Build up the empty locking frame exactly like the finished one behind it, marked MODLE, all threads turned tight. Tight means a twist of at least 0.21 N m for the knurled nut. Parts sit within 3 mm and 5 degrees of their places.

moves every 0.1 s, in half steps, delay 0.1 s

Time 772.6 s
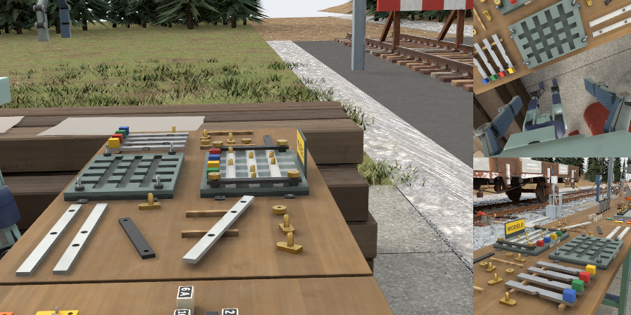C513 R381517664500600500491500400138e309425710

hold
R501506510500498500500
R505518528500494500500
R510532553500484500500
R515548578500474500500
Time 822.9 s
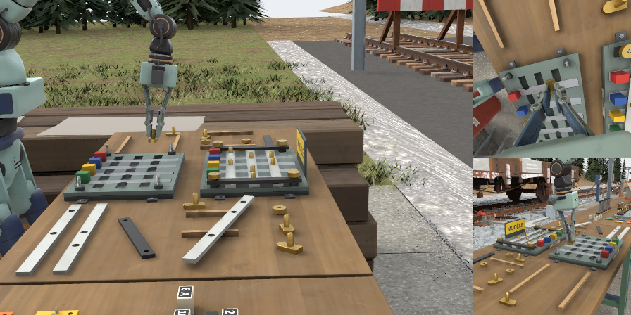C513 R435581683487599491599513502011e388446702

R455526444
R476532469
R492528489e516514504
R498516499e513510509
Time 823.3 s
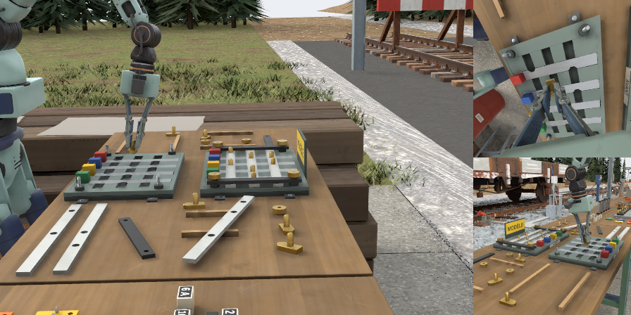C513 R425586670485598490599516500011e388446696

Re504502505
hold
hold
R504500502
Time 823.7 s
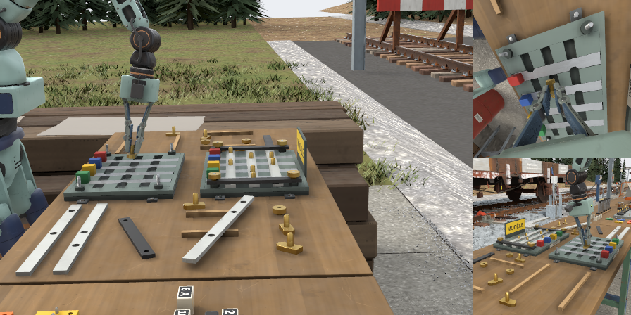C513 R425588670484598490599516500011e390448697

R508502502501500498500
R506506501
R503510499
R500512500
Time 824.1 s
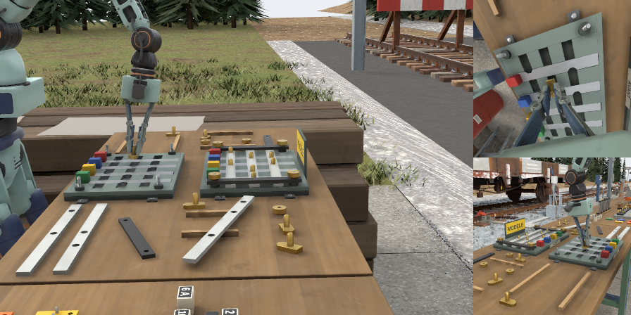C513 R426589671485598490599515500011e390448697

R500510500
R500510500
R502508501
R502506501
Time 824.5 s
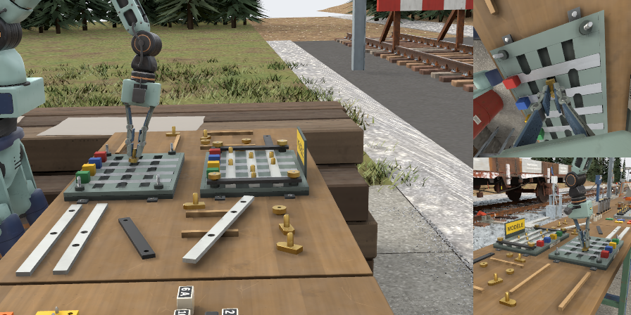C513 R426591670485598490599515500011e392450696

R501504503
R503504504501498498500
R503504504503498495500
R497506501507500490500
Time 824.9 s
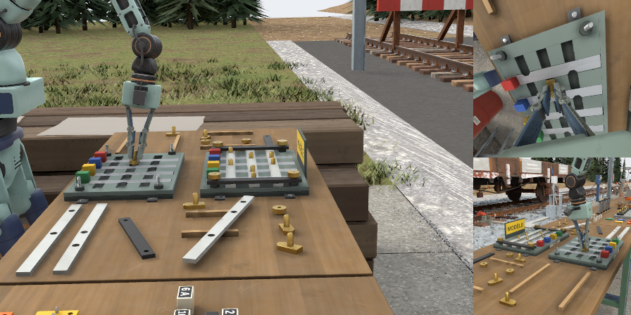C513 R426593671486599490599514501011e392450696

R496510498509500487500
R495512497509500487500
R496508495509500487500
R495506497509502487500
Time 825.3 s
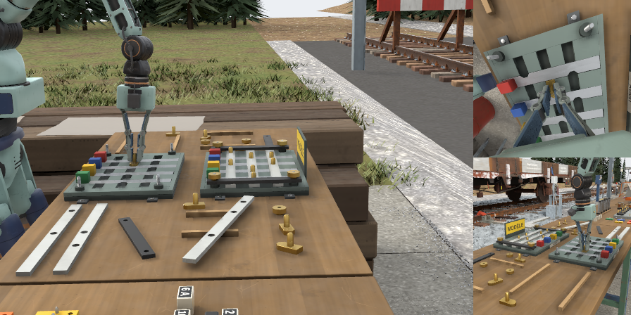C513 R426594671494600496600506502011e389449690

R496504498507500492500
R498502499
hold
hold
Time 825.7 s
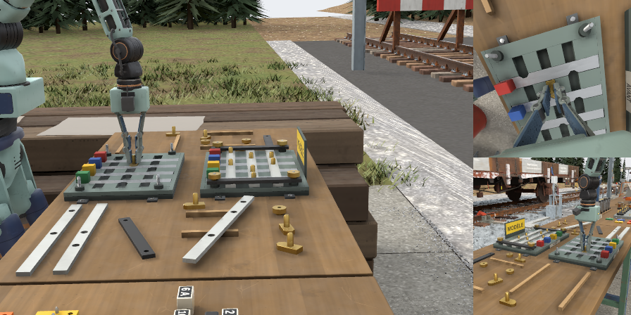C513 R425595670501600500600499502011e387448684

R500502500501500498512
hold
hold
hold
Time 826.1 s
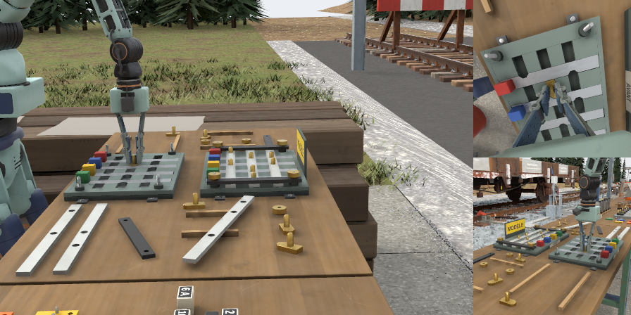C513 R425595670501600500600499502020e387448684

R500492500
R500476500
R501460507500502500511
R504450527500506500500
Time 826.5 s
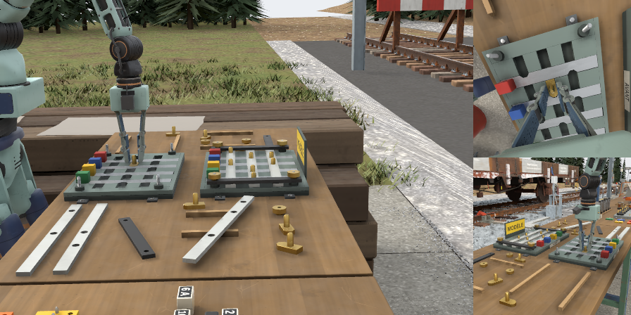C513 R425593670501600501600499502023e385446684

R507454554500514500500
R513470586499524502500
R515484611499532502500
R515496619500540500500
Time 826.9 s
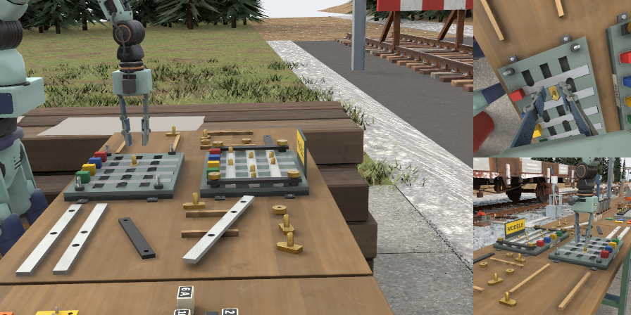C513 R426584681501600500600499491034e380440694

R515500619500546500500
R516500622500550500500
R518500623500552500500
R516500622501554498500e495512588
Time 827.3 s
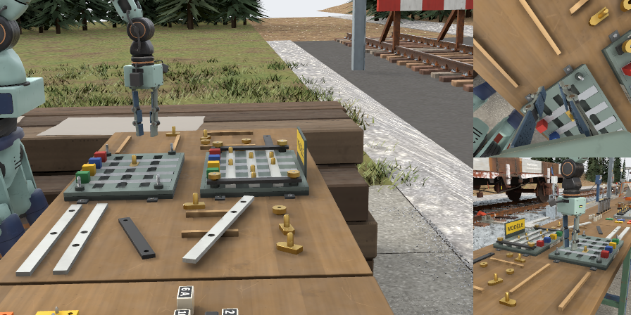C513 R429584707500600500592499460034e381441711

R514500621501556498500
R516500622501558498500
R517500620500556500500
R517500620501554498500
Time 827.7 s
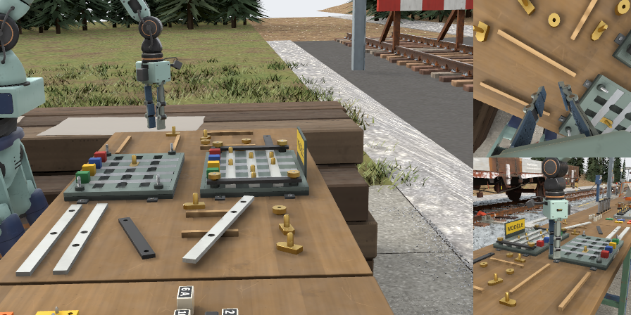C513 R432584734500600499567499426034e380444730

R515500619501554498500
R516498622503552499500
R515500619503546499500
R515502619501540498500
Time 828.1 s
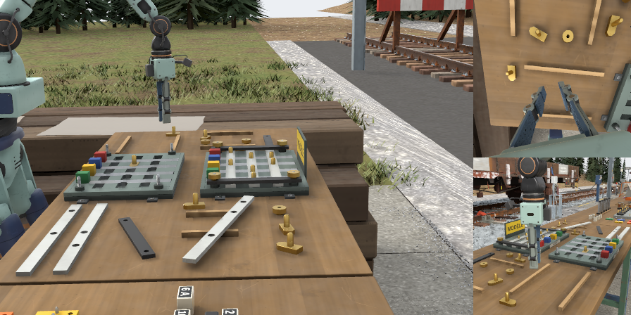C513 R436583760500600499533499406034e377450746

R512506609501534498500e488544564
R510514592501526498500
R509520564501516498500
R506522535503508499500
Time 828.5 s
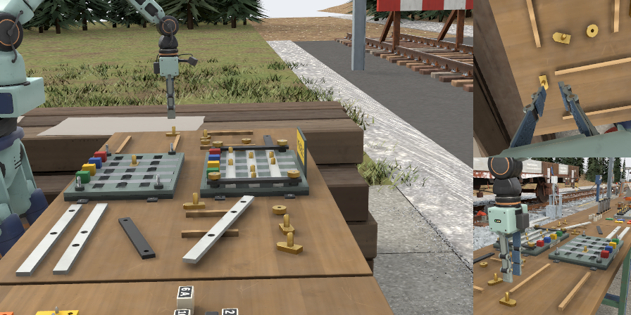C513 R438585783499600499507499400034e375460760

R503518515503504499500
R503510504
hold
hold
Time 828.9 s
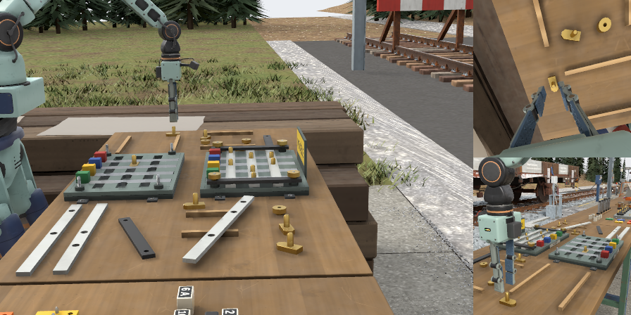C513 R439589788500600500503500400034e376464763

R498512499
R497528496
R496538495
R496538495500502500500
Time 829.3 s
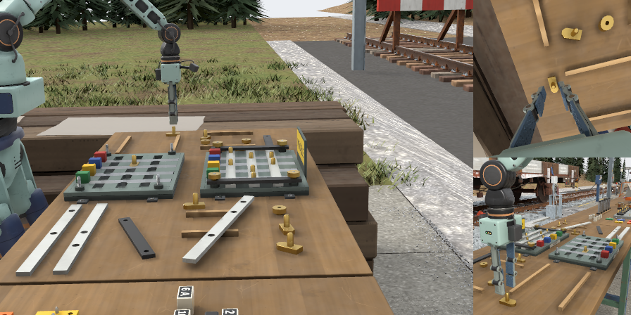C513 R439591788500600500503500400034e377465763

R499528497
R500518500
hold
R500502500
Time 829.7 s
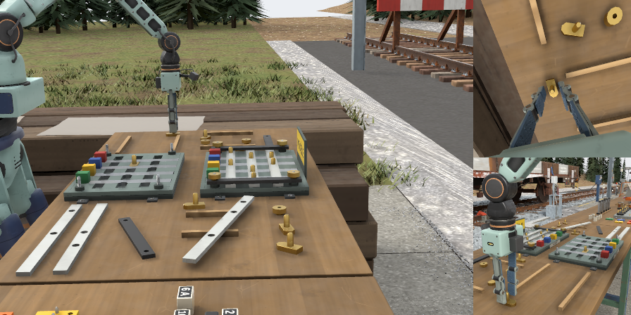C513 R438598787500600500502500400034e378468764

hold
R500500500500500500466
hold
hold
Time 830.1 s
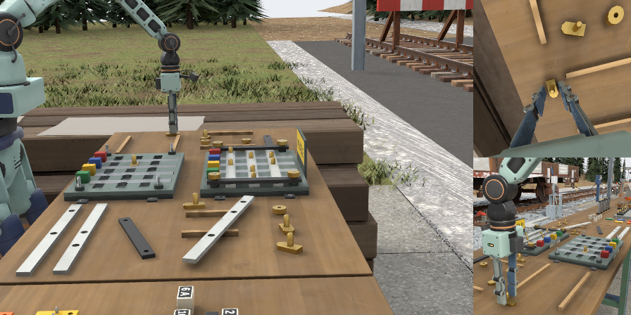C513 R438598787500600500502500400030e379468764

hold
hold
hold
hold
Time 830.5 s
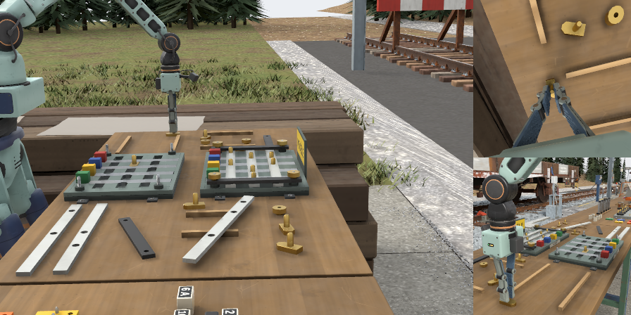C513 R438598787500600500502500400011e379468764

hold
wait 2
R500480500
R499458497
R497436489500498500500
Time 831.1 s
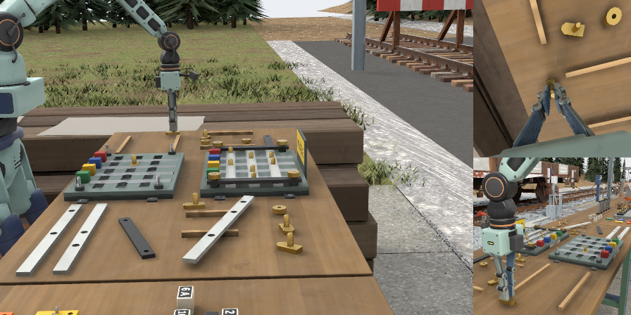C513 R438595787500600500502500400011e378467764

R493428476502492501500
R484442441504482502500
R474464404503470504500e494440440
R468484383502458505500e503448431
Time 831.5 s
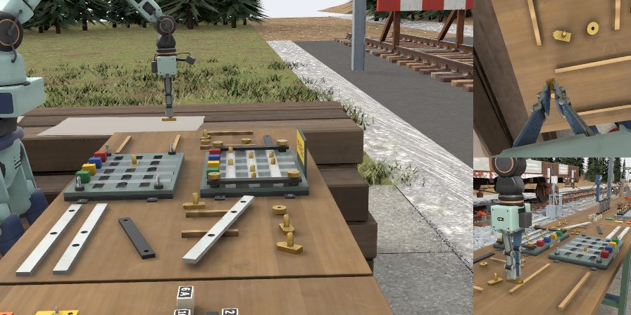C513 R436583778500600502512502401011e374456757

R466496382502450508500e513458425
R465500379502442508500
R465500379502438508500
R464500378501434510500
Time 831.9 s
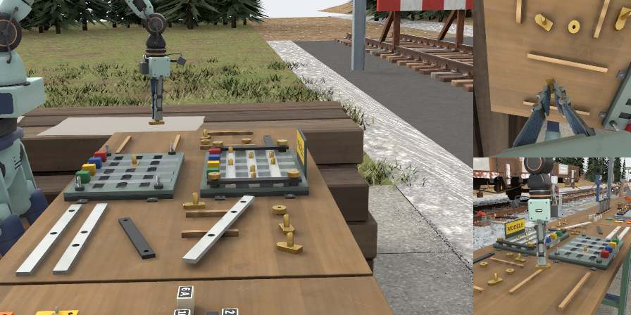C513 R429581752495600503550505413011e376446741

R464500381499432511500
R466500382500434509500
R465500379500434509500
R464498376497438510500e502490451
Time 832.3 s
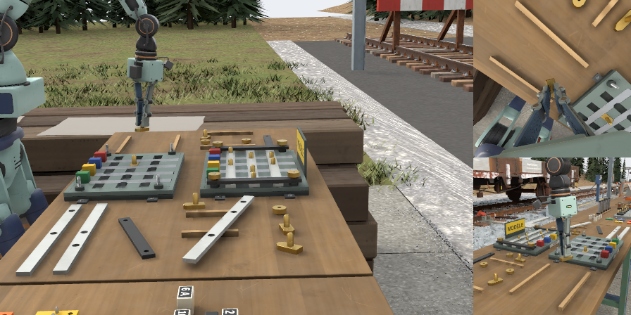C513 R421581726488599500585510448011e378441724

R466498382495442509500e499490459
R466502382496446507500e499492456
R468506387497454505500e499496459
R473514406497468505500
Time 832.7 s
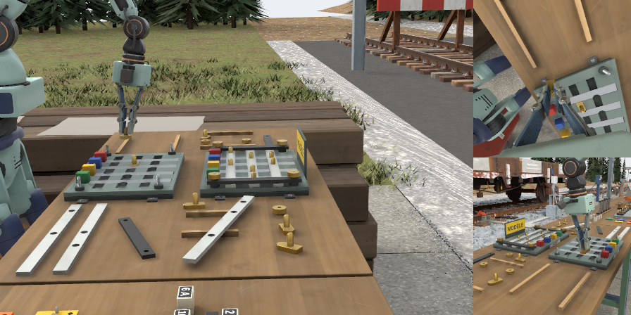C513 R414582700485599493598514486011e378439713

R480524428496478503500
R489530462497488501500
R497526489
R500514500
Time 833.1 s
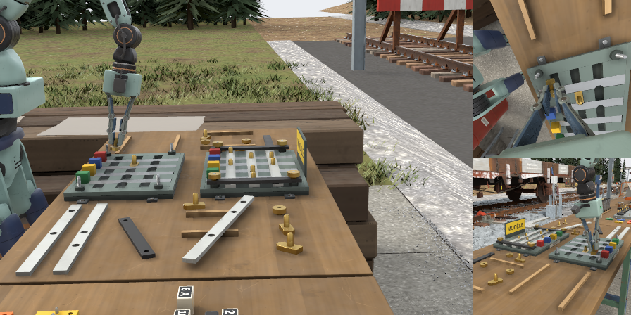C513 R410587687485598489599515501011e381440707

hold
R500500500
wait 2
R504500500
R510500503502500501500
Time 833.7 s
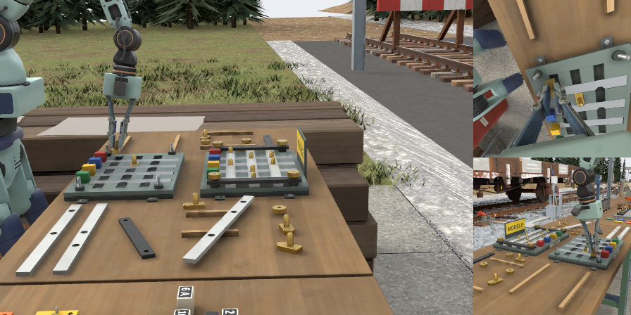C513 R410588687485598489599515500011e383442707

R510502503
R506508501
R500510500
R499510502501500498500
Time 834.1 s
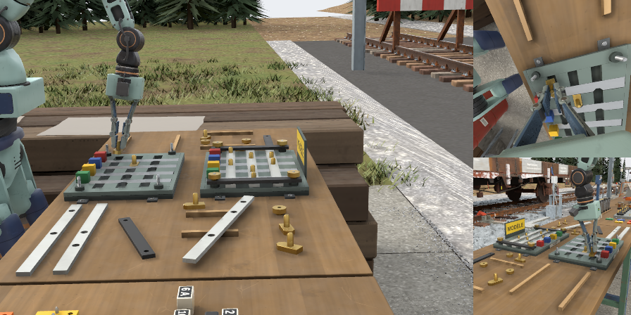C513 R412589688484598490599516501011e384443707

R499510502
R500510500
R500508500
R502504501
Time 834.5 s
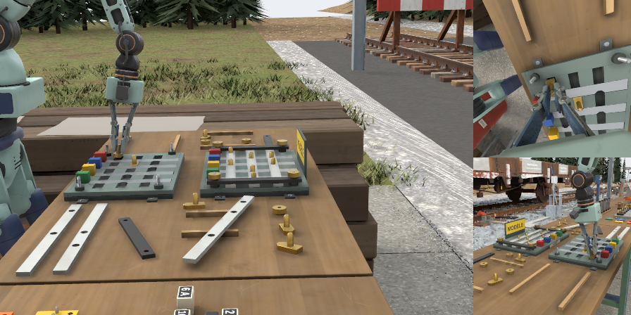C513 R412592688485598490599515501011e386444706

R504502502
R503504504504500497500
R499508502507500492500
R496508500509500487500
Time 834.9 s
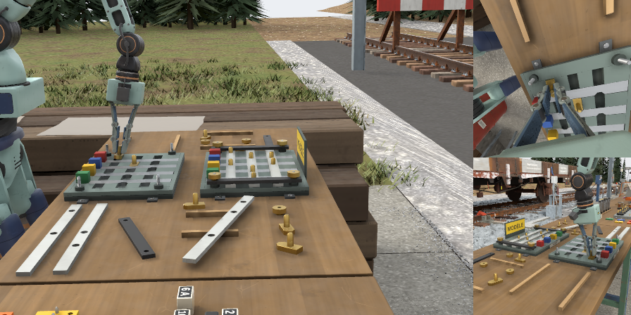C513 R412593688486599491599514501011e387445706

R496508498510500485500
R495508497509500487500
R495508497509500487500
R495506497
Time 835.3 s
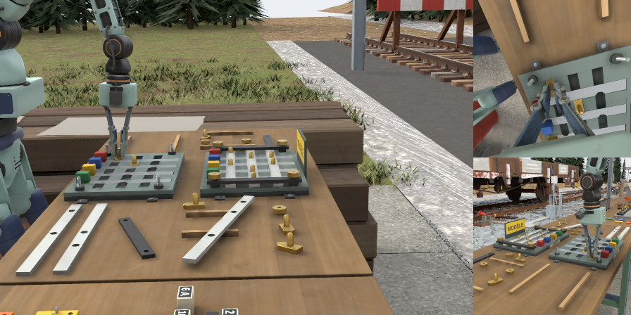C513 R411594688496600498600504501011e384443697

R496504498502500496500
hold
hold
R500500500
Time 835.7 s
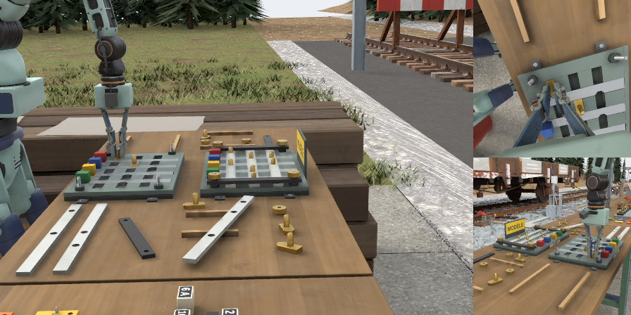C513 R411595687501600501600499501011e382442693

hold
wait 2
R500500500500500500512
hold
hold
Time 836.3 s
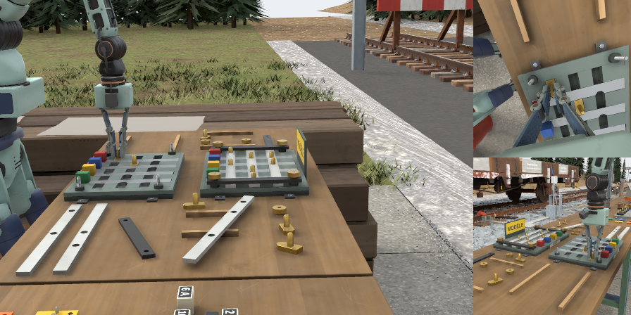C513 R411595687501600501600499501014e382442693

hold
R500496500
R500482500
R500464504500500500511
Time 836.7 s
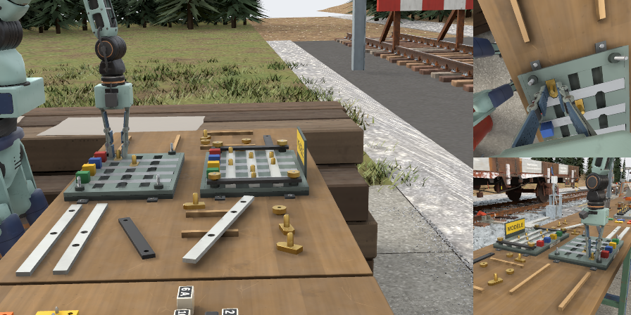C513 R411594687501600501600499501023e382442693

R511454522
R529454543500504500500
R552468571500508500500
R566484592499510502500
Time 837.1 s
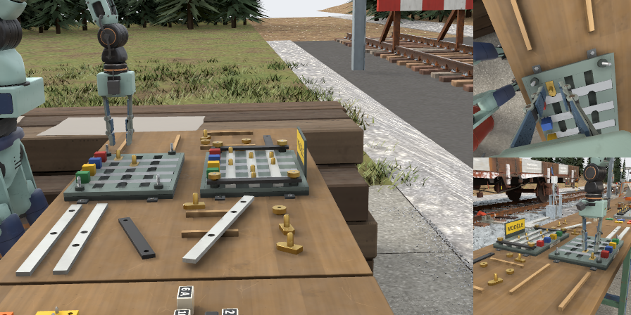C513 R414586692501600501600499500034e376437698

R572496602499512502500
R575500606500514500500
R571502604501516498500
R573500605501516498500
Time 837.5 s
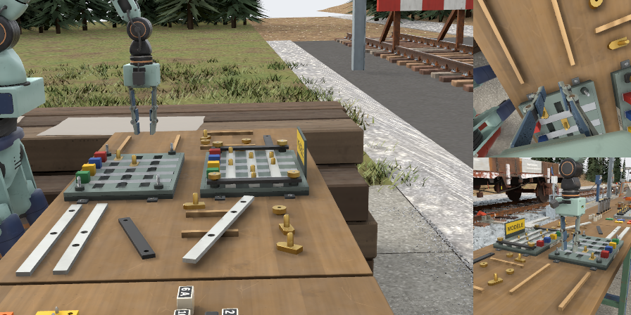C513 R428583713500600500600500491034e381440711

R575500609501516498500
R574502603501516498500e528540565
R574502603501516498500
R573500605501514498500
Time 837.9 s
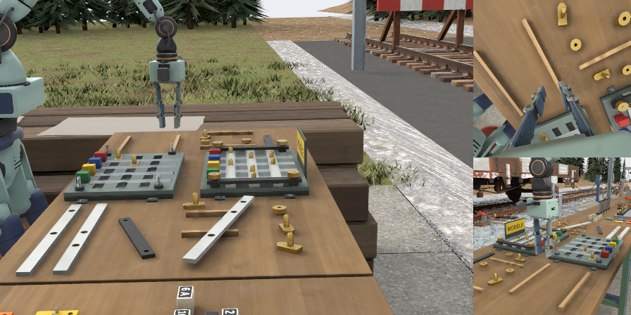C513 R444584736500600500598500479034e387448725

R571502604501514498500
R568504601501512498500
R559510589499508497500
R547516569501506498500
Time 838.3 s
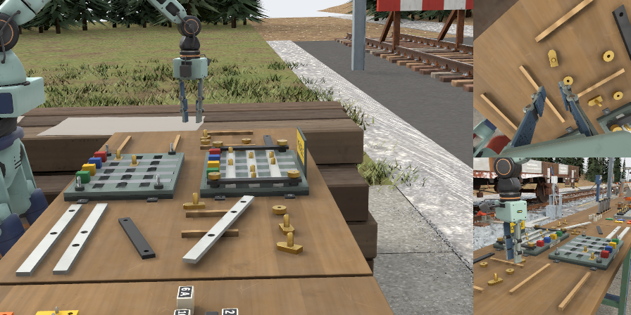C513 R459584758499600500595501468034e394461737

R530522541
R516522520
R505514507501500498500
hold
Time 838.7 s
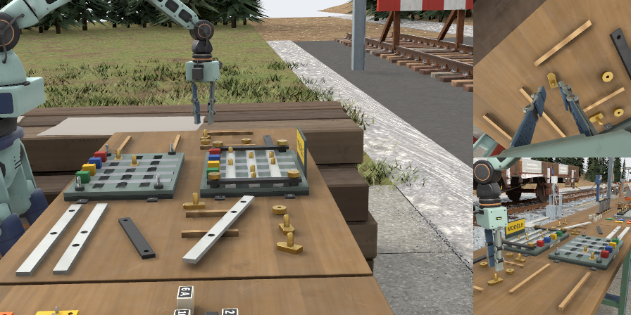C513 R466588769499600500594501466034e398471743

hold
hold
hold
hold
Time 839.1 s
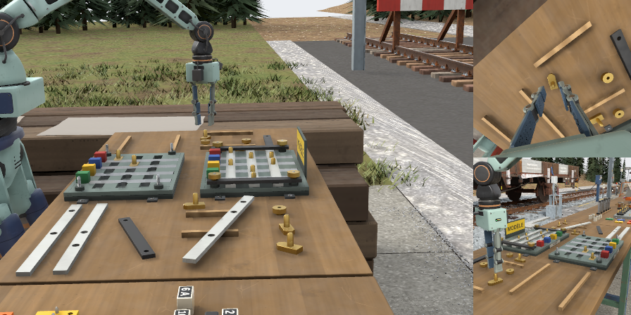C513 R467589769500600500594500465034e398471743

R502500501
hold
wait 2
R501514498
R501528498
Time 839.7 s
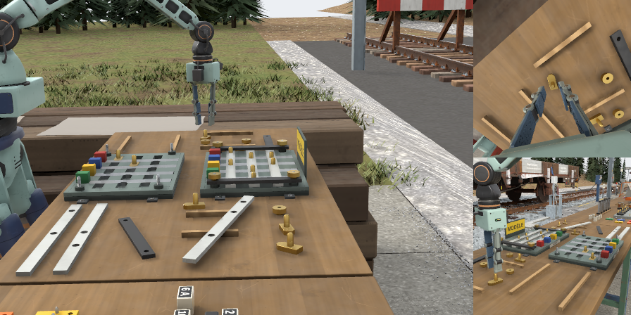C513 R467589769500600500594500465034e398471743

R501536498500502500500
R501536498
R501528498
R500516500
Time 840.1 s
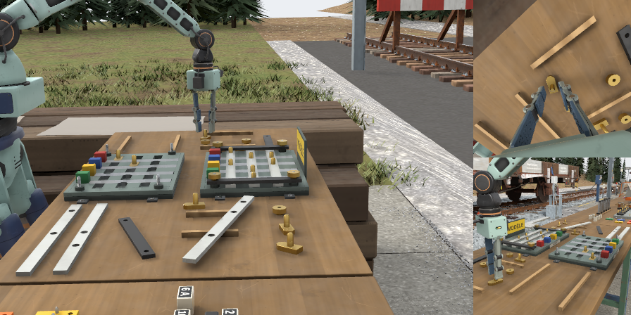C513 R467596769499600500594500465034e400475743

R500508500
hold
hold
R500500500498500499466
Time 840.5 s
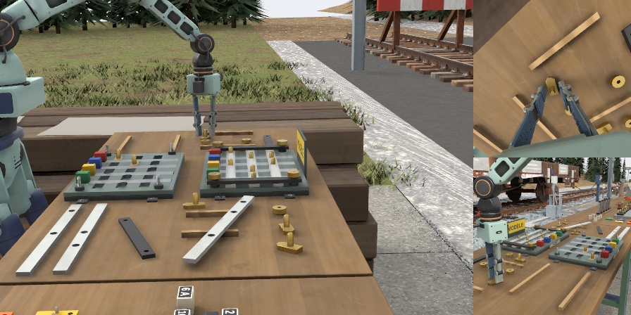C513 R467598769500600500593500465034e401477744

hold
hold
hold
hold
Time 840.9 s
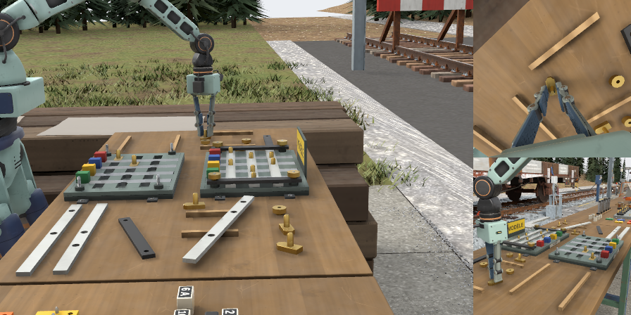C513 R467598769500600499593500464015e401477744

hold
hold
hold
R500480500
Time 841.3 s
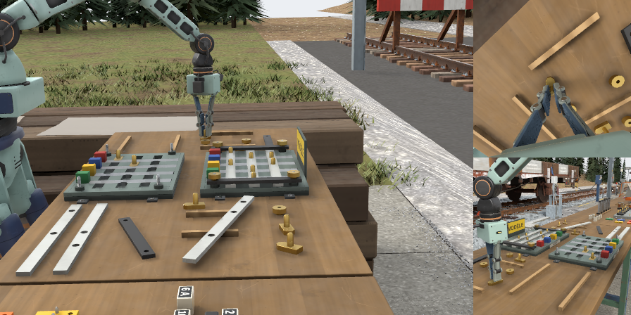C513 R467598769500600499593500464011e401477744

R500458500
R498434492
R493428476502500501500
R483440439504496502500e480440462
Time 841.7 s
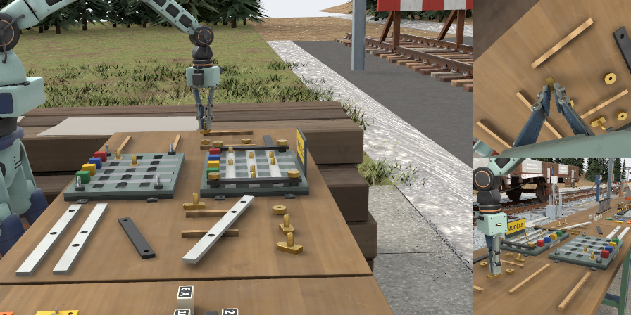C513 R467590768500600499594499465011e398471743

R473462403504492505500
R468484383504490505500
R465494379504488505500
R464500378503486506500
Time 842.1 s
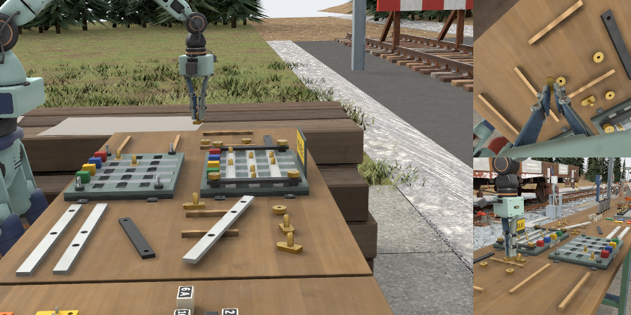C513 R462581750499600502595502469011e395459731

R464500381505484507500
R466500382505484507500
R464500381505484507500
R464500378505484507500e497488435
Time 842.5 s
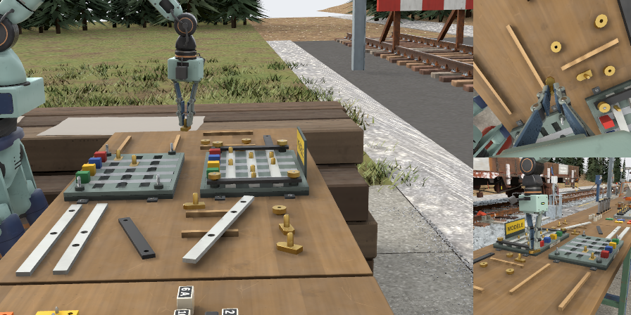C513 R454581724495600506598506481011e394452714

R464498378505484507500
R464498381503486506500
R464500381503486506500
R463502383503486506500
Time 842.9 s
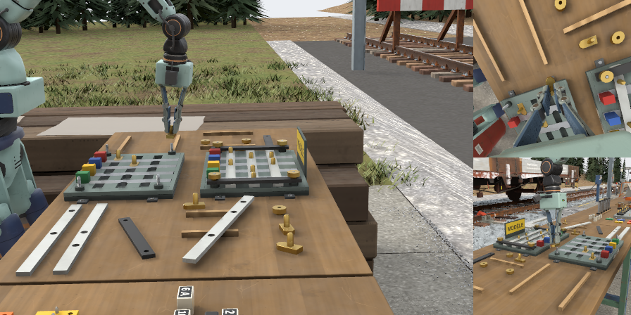C513 R447581698490599509599511493011e393450700

R467506389502488505500
R472518405500492504500
R479528430501496503500
R489532462
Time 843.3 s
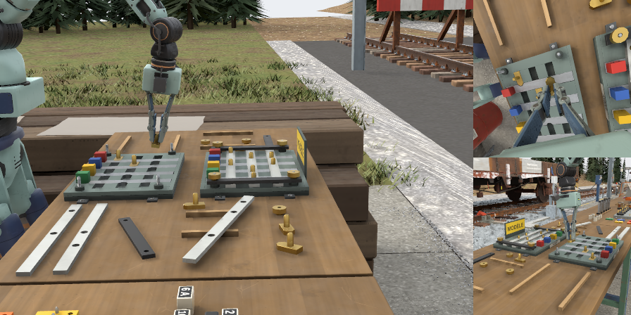C513 R440583675485598510599515501011e392452686

R497526489
R500516500
hold
hold
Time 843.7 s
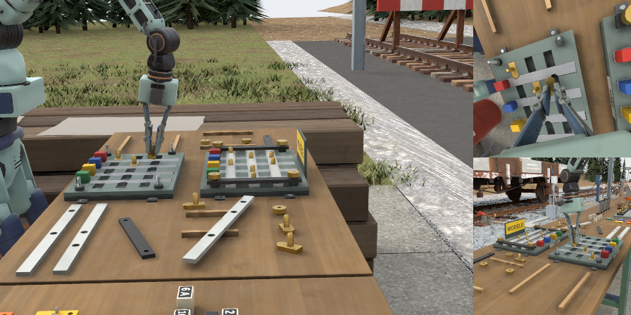C513 R439588670485598510599515502011e394455683

hold
hold
R504498500500498500500
R511500501
